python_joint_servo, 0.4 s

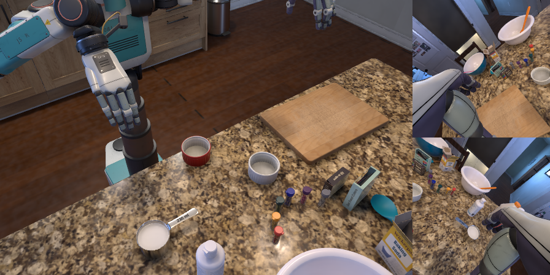R joints 96 50 -64 117 71 -98 61, 500 -168 287, 0 0 -100, 100 0 0, 93, tips 15 -10 122, 21 103 119, 4 105 123, -13 105 119, -28 101 98. L joints 99 66 -56 97 79 -97 27, 516 368 362, 0 0 -100, -100 0 0, 93, tips 15 10 122, 21 -103 119, 4 -105 123, -13 -106 119, -28 -102 98. Torso joints 433. Camera 1078 -328 774, -58 39 -71, 56 83 -1
right.servo_j([1.680, 0.880, -1.123, 2.043, 1.242, -1.713, 1.057])
right.gripper.move(0.093)
right.move_thumb(0.015, -0.010, 0.122)
right.move_index(0.021, 0.103, 0.119)
right.move_middle(0.004, 0.105, 0.123)
right.move_ring(-0.013, 0.105, 0.119)
right.move_little(-0.028, 0.101, 0.098)
left.servo_j([1.726, 1.145, -0.972, 1.690, 1.371, -1.696, 0.467])
left.gripper.move(0.093)
left.move_thumb(0.015, 0.010, 0.122)
left.move_index(0.021, -0.103, 0.119)
left.move_middle(0.004, -0.105, 0.123)
left.move_ring(-0.013, -0.106, 0.119)
left.move_little(-0.028, -0.102, 0.098)
torso.move(0.433)

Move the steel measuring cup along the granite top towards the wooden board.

right.servo_j([1.668, 0.874, -1.137, 2.026, 1.212, -1.711, 1.075])
left.servo_j([1.724, 1.144, -0.973, 1.688, 1.370, -1.695, 0.467])
